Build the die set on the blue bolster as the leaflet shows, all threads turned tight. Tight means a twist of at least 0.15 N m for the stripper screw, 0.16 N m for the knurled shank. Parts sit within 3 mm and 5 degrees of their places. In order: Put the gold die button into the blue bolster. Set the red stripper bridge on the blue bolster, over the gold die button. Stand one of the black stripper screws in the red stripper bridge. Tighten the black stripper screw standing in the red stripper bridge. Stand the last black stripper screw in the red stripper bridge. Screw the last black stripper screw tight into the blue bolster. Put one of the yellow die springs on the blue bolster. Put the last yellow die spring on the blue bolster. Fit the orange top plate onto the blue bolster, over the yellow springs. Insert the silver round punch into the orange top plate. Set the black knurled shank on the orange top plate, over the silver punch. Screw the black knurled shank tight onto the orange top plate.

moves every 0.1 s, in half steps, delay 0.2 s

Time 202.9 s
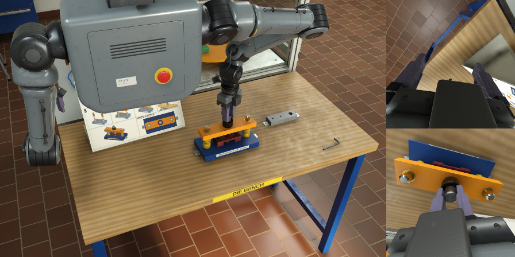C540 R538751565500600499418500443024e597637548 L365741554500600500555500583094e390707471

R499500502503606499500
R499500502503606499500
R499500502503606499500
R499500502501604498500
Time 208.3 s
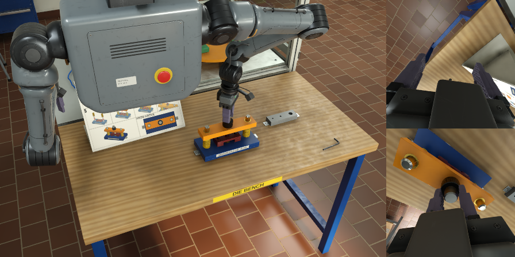C540 R538751565500600500526500596032e597638547 L365741554500600500555500583094e390706471

hold
hold
R500500500500500500468
hold
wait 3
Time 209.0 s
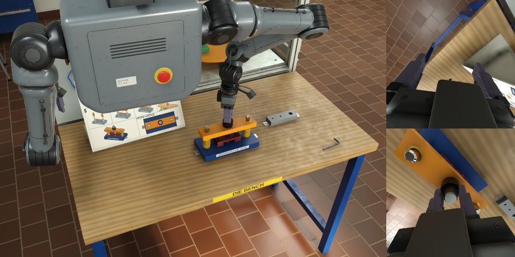C540 R538751565500600500522500598032e597638547 L365741554500600500555500583094e390706471

hold
R502500501500508500500
R502500501500542500500
R500500500500580500500
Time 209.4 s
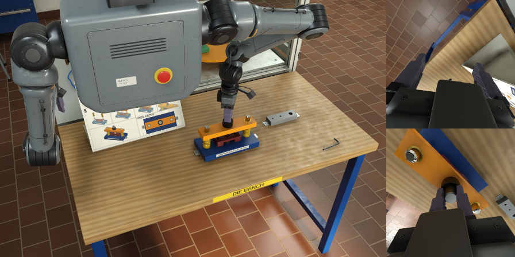C540 R538751565500600500522500597024e597638547 L365741554500600500555500583094e390706471

R499500502500596500500
R499500502500600500500
R500500500500600500500
R500500500500600500500
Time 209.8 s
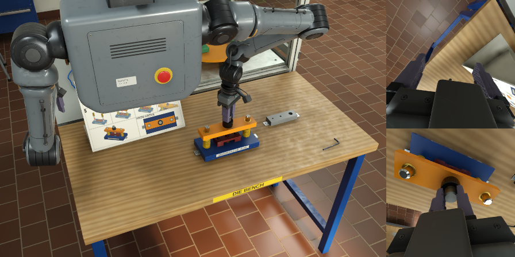C540 R538751565500600500573500569025e597638547 L365741554500600500555500583094e390706471

R501500498501600498500
R501500498501596498500
R501500498502570501500
R500500500503542499500e498496506
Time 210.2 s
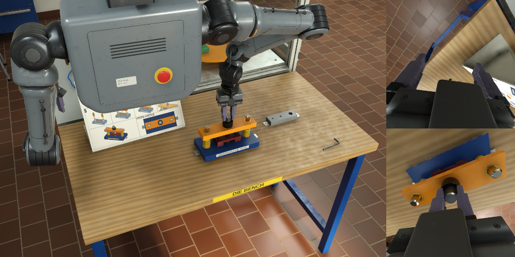C540 R538751565500600499600500501025e597638547 L365741554500600500555500583094e390706471

R500500500501524498500
R499500502500514500500
R499500502500508500500
R500500500500506500500
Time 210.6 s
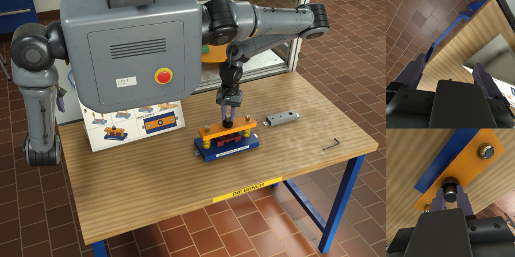C540 R538751565500600500596500471025e597638547 L365741554500600500555500583094e390707471

hold
hold
R500500500500500500510
R500500500500500500508
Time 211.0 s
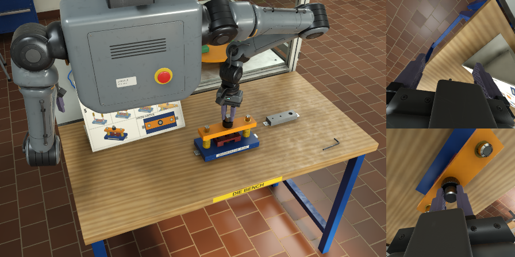C540 R538751565500600500595500468024e597638547 L365741554500600500555500583094e390707471

hold
hold
hold
hold
hold
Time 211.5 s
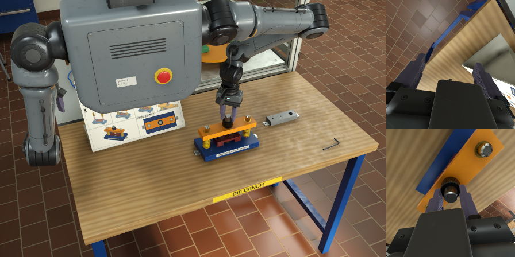C540 R538751565500600500595500468034e597638547 L365741554500600500555500583094e390707471

hold
R500478500
R500456500
R500444500500492500500
R500442500500482500500
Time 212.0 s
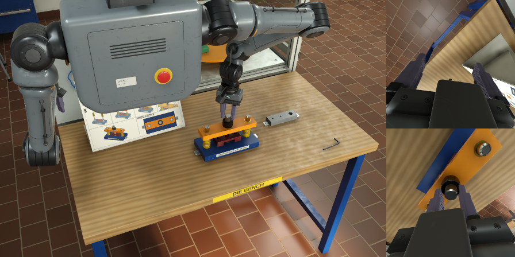C540 R538746565500600500595500468032e598635546 L365741554500600500555500583094e390707471

R500446500498476499500
R500454500498472499500
R500464500500476500500
R500476500500484500500
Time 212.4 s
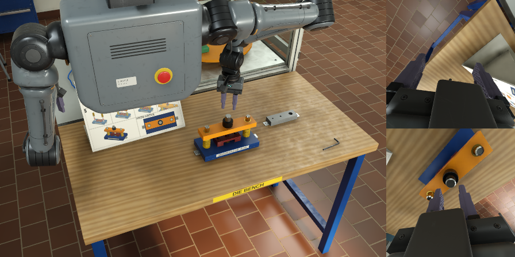C540 R538734565500600500599500485032e599629544 L365741554500600500555500583094e390707471

R500488500
R498496499500498500500
hold
hold
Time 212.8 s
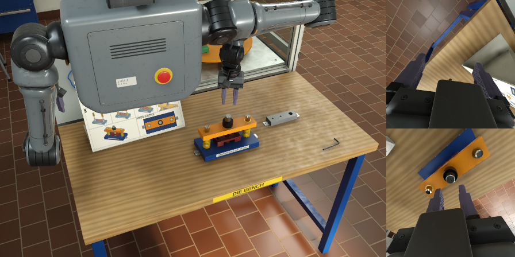C540 R538731565500600500600500492032e600627543 L365741554500600500555500583094e390707471

hold
hold
hold
hold
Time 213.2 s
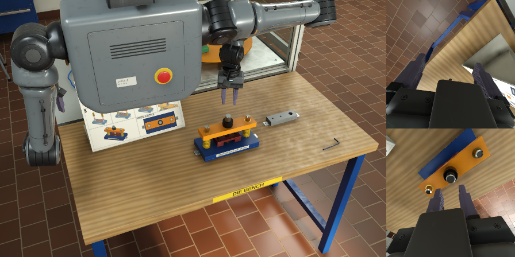C540 R538731565500600500600500492032e600627543 L365741554500600500555500583094e390707471

hold
hold
hold
hold
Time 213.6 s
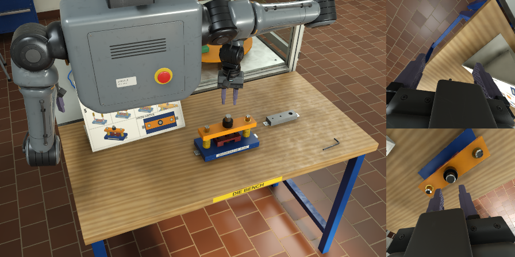C540 R538731565500600500600500492032e600627544 L365741554500600500555500583094e390707471

done
